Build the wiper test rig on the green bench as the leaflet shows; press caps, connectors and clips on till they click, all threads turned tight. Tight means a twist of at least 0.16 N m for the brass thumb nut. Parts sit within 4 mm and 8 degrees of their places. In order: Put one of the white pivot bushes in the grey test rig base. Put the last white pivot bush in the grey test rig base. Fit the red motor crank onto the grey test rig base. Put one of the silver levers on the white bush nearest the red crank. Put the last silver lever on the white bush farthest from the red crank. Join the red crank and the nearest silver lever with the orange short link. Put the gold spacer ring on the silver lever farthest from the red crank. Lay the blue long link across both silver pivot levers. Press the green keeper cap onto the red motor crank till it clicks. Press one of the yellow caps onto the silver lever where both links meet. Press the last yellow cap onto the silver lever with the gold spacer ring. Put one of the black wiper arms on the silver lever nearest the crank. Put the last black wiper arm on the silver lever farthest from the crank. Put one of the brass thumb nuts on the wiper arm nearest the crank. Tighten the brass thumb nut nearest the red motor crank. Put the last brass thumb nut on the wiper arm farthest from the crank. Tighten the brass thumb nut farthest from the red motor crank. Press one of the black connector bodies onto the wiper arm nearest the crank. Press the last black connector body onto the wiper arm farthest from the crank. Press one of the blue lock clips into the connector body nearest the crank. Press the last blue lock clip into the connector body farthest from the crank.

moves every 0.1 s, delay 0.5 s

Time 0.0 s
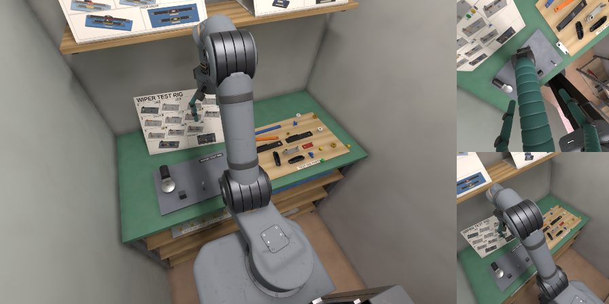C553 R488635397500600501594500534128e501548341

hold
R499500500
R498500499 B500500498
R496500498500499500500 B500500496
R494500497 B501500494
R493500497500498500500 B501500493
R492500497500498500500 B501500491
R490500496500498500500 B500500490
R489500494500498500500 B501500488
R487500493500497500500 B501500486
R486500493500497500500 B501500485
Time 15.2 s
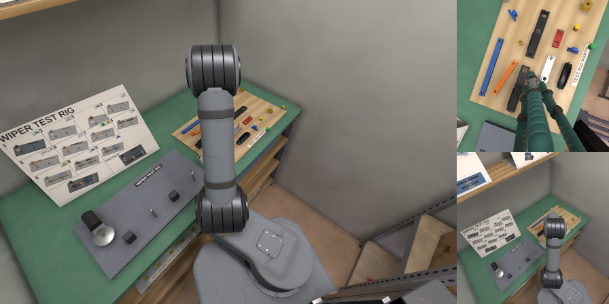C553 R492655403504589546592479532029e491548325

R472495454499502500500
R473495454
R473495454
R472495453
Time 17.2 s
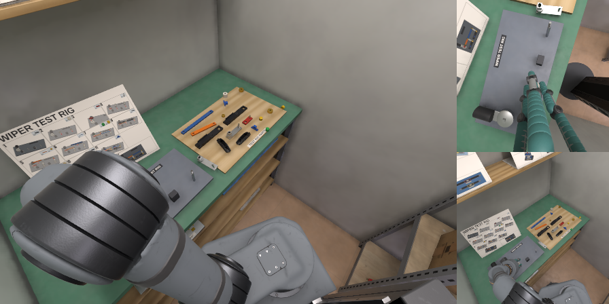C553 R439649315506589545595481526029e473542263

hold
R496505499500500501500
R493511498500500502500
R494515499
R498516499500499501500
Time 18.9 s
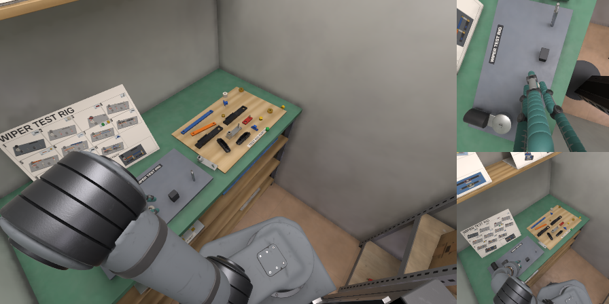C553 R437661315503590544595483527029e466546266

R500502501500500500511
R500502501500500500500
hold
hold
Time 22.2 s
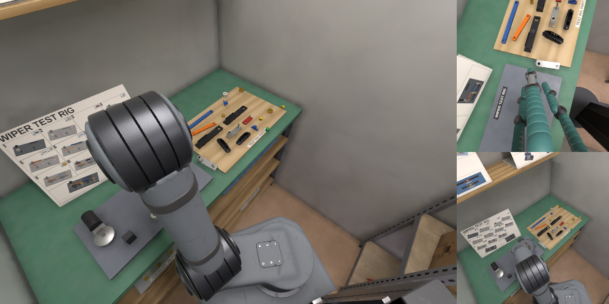C553 R460646357509582556594475522044e477542283

R493499534502500500500e493505526
R493498540503500500500e493505532
R494499546503500500500e494507535
R495499551503499500500e495509539
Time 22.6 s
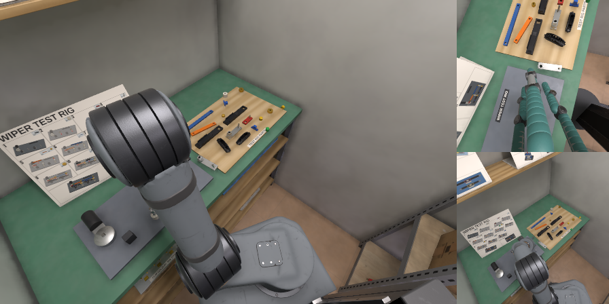C553 R459645362509581557594474522044e476542287

R496499555504499500500e497510542
R499499559505500499500e498512544
R502500563505500499500e500514546
R505500564505499500500e504514546
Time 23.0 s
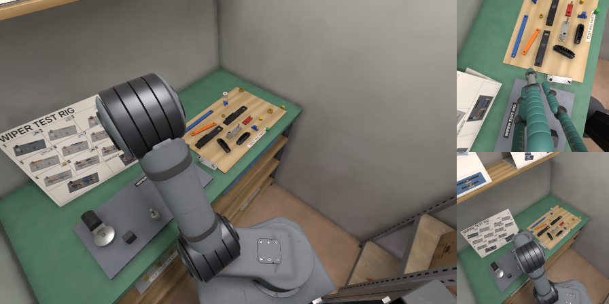C553 R456645379510579560594473520044e472545300

R509501563505499500500e508515546
R513502563505500500500e511517546
R516502561506500500500e514518544
R520503559506499499500e518519542
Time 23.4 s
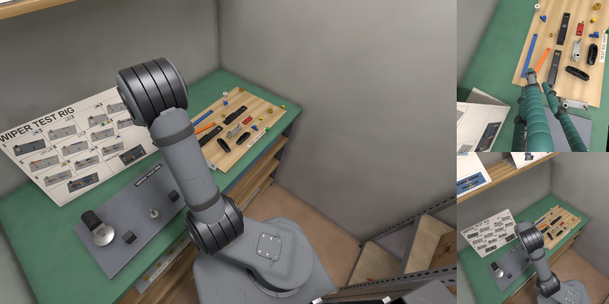C553 R455645401512576564594470519044e471549315

R523503556506499499500e520520539
R525503551505500499500e522519536
R526504547505500499500e524519532
R528505542505500499500e525520528
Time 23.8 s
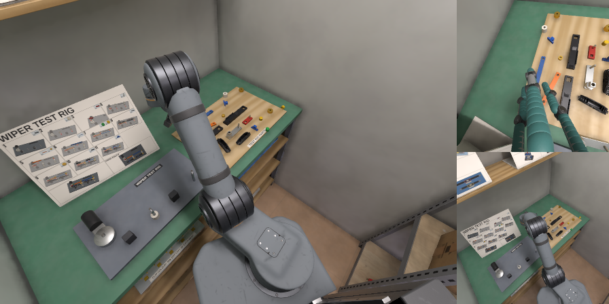C553 R460646428513572568593467516044e473556335

R528505536505500499500e525519523
R527504531505499500500e524517519
R526504527504499499500e524517516
R525504522504500499500e522516513
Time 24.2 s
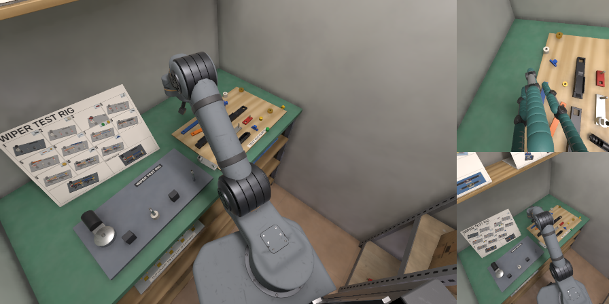C553 R470648451516567573592464513044e481565353

R522504518e521514510
R518504514503500500500e517513508
R515503510502500499500e513510505
R511502507502500499500e510508503
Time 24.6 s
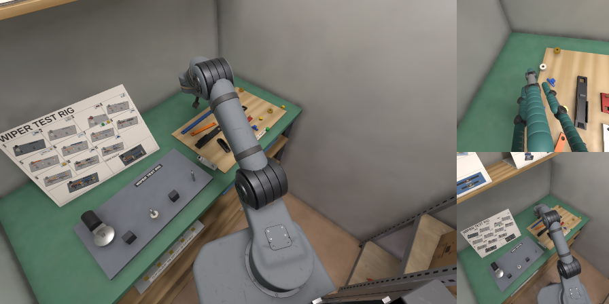C553 R483650466517562577592461510044e491574363

R508501505e508506502
R505501502
hold
hold
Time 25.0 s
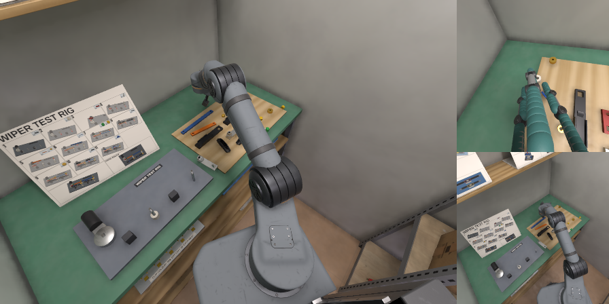C553 R492653474519558579591459508044e500581369

hold
hold
R500506500
R500513500
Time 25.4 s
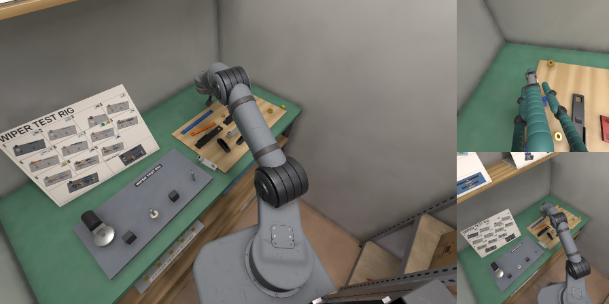C553 R495653475519557580591459507044e503583369

R500520501
R500524501
R499520500
R500512500
R501505500
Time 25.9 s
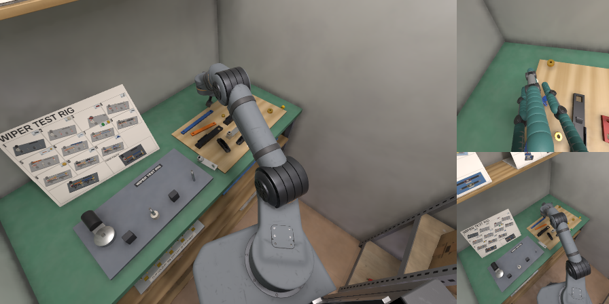C553 R495655475519557580591459507044e503583370

hold
hold
hold
hold
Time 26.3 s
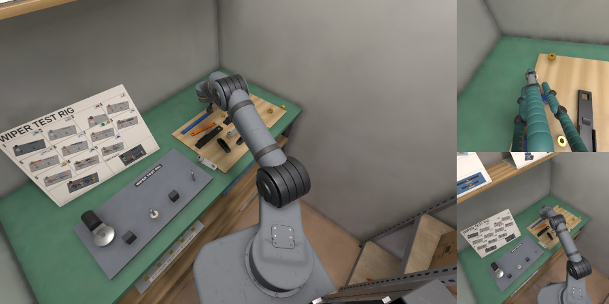C553 R495664475519557580591459507044e502591371

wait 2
R501504506
R503509513
R505513519
R505514520
R504512517500500500500
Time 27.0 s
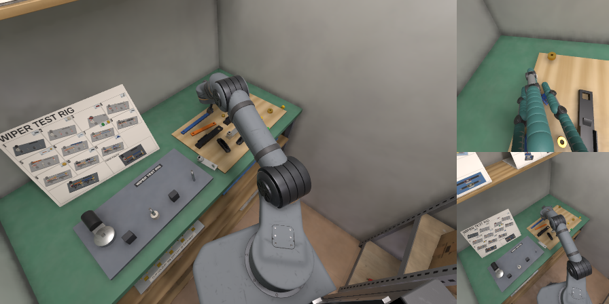C553 R495664475519557580591459507044e502591371

R502508512
R501503506
R501501502
hold
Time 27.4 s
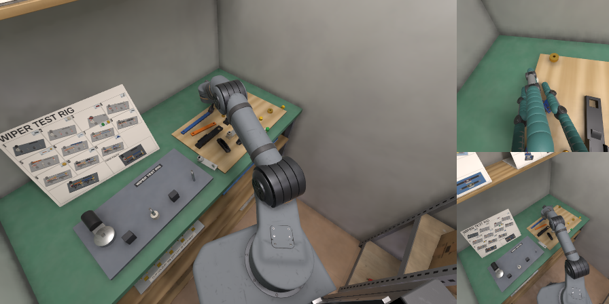C553 R497668481519557580591459507044e502596374

hold
hold
R500500500500500500460
R500500500500500500460
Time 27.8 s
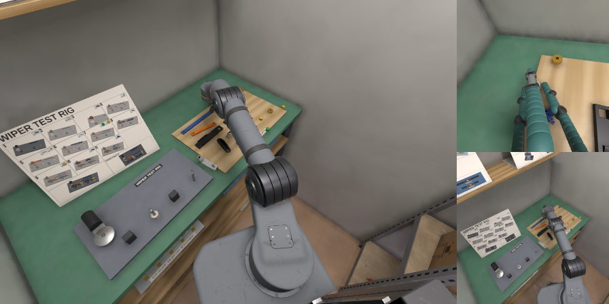C553 R498671485519557580591459507044e501603377

R500500500500500500460
R500500500500500500462
hold
hold
hold
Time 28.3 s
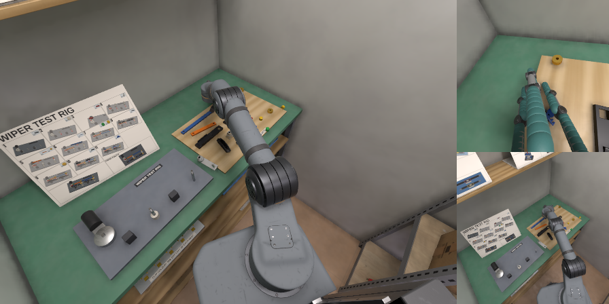C553 R498671485519557580591459507041e501603377

hold
hold
hold
R499492499
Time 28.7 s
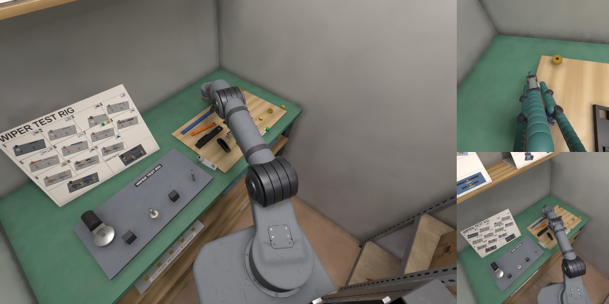C553 R498671485519557580591459507030e501603377

R498484496
R493482485500501500500
R486485472
R479490460500502500500
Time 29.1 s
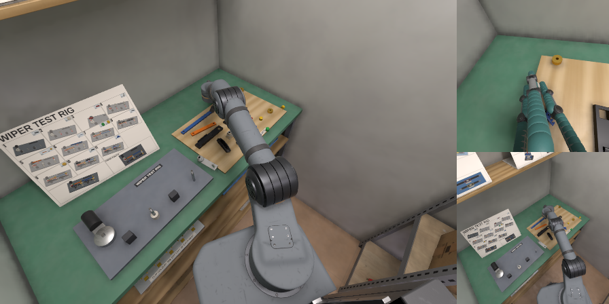C553 R498671485519557580591459507029e501603377

R476497453499503500500
R475500450499503500500
R475501450
R474501449499502500500
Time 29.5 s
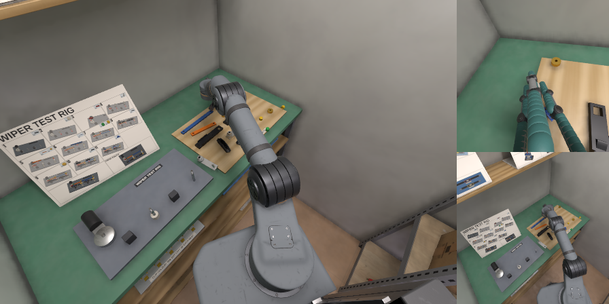C553 R495665481520557580591459507029e500594373

R475501449499503499500
R475501449499503499500
R474502449500503500500
R474501450500503500500
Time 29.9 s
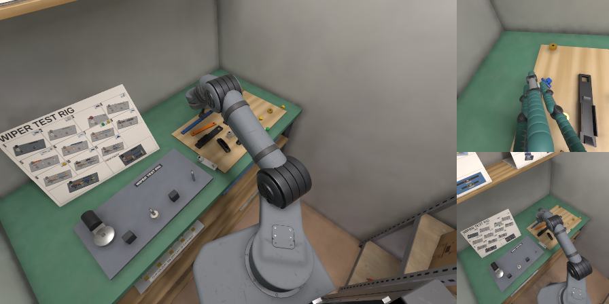C553 R485664461521557579591460505029e495585363

R473501449500503499500
R473501449499503499500e469493473
R473500449
R473500449500503500500
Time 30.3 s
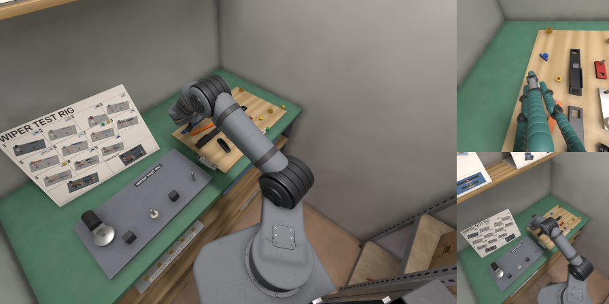C553 R473664439523557579592460502029e486580351

R474501448500503500500
R474501448500503500500
R473501449
R475501453500502499500
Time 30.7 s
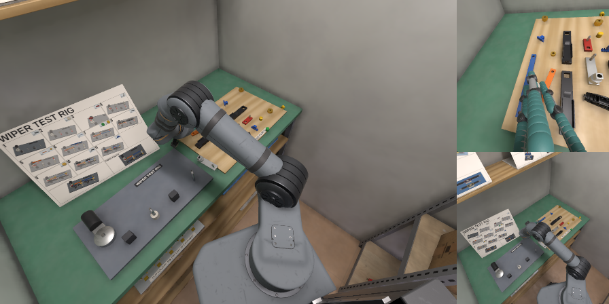C553 R462664417526557578591460500029e474576339

R478502458500502499500
R484507470
R490513481499501500500
R496515491
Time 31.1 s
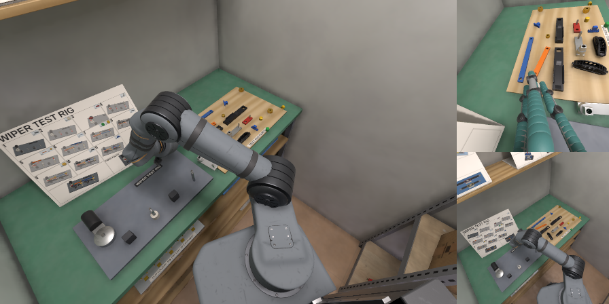C553 R451664397527557577592460497029e466576328

R499513497
R499507500
R499502500500500501512
hold
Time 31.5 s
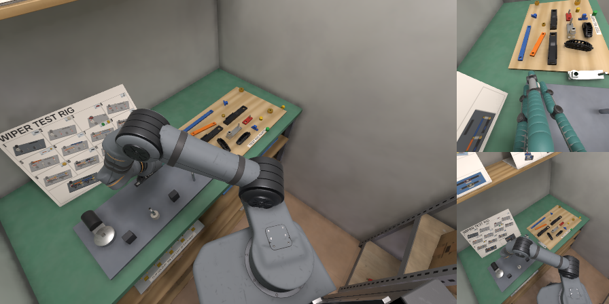C553 R442666379530557577591459495029e455579316

R500500500500500500500
hold
hold
hold
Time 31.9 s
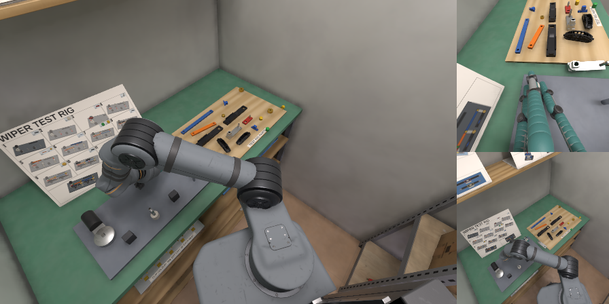C553 R441671377530557576591459495029e454582316

R500493500
R500486500500500501500
R500484500497503505500
R501487500494507511500
R501492500491512518500
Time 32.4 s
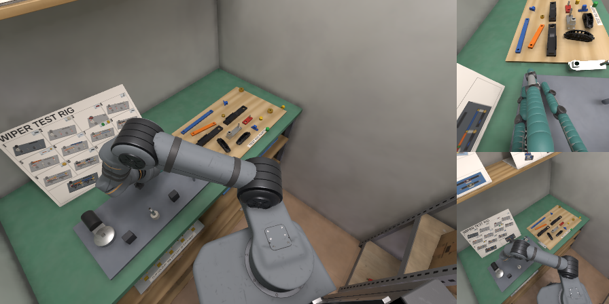C553 R441671377530558576591460494041e454582316

R500497499488516522500
R500499499486519523500
R499500499485521523500
R500500499485522521500
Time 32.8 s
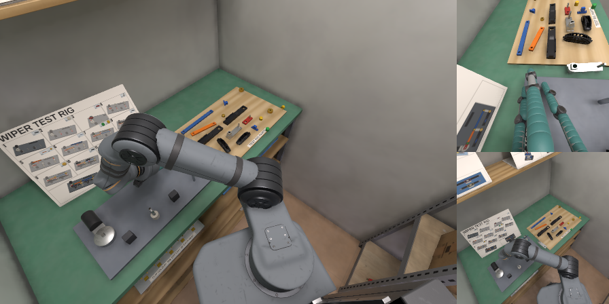C553 R440665377529561573593465493041e459575317

R500500500484523519500
R500500500483523518500
R499500500482524516500
R500500500482525514500
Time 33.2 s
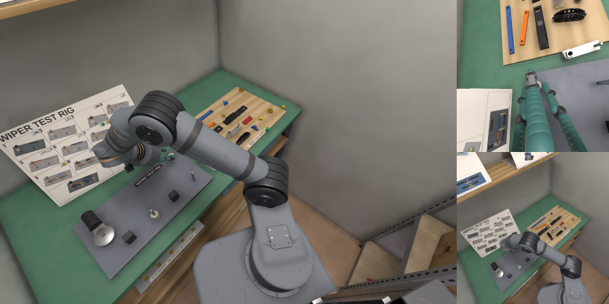C553 R441664376522581554596492472041e470567325

R500500500482523512500
R500500501486518508500
R500501501490512505500
R499501499495506502500
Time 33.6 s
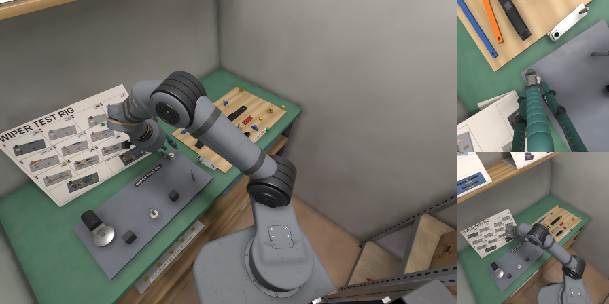C553 R440663376513594531583507445041e477564332

hold
hold
hold
hold
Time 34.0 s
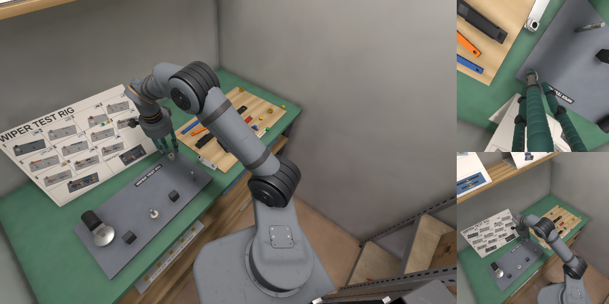C553 R440663376501600503558502418041e483566343

hold
hold
R500505501500500501500
R500511501
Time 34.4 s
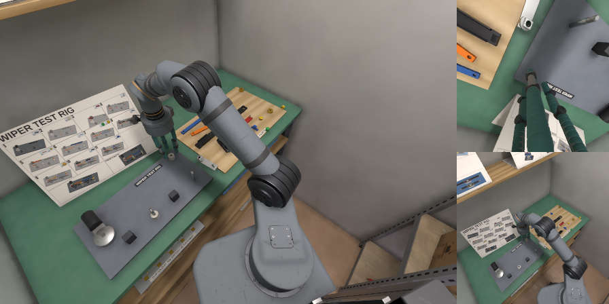C553 R440663376500600500555500416041e483566343

R501515501
R500517500
R500515500
R500510500
R500504500
hold
